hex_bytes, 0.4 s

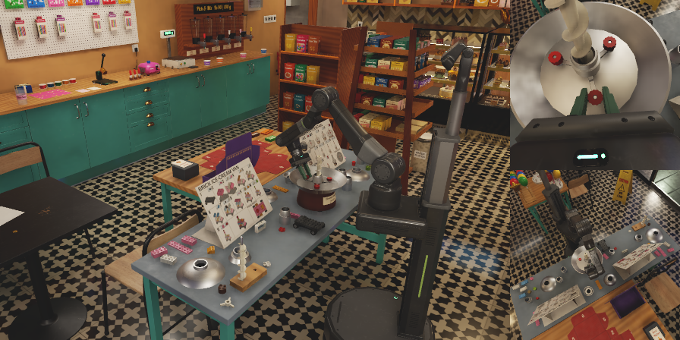R 280 955 2059, 39 78 -49, -79 0 -62, 27. Base. Camera 1093, 0 41 91, 100 0 0

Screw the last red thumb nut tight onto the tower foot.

8048028018057FD80F9E9800800800
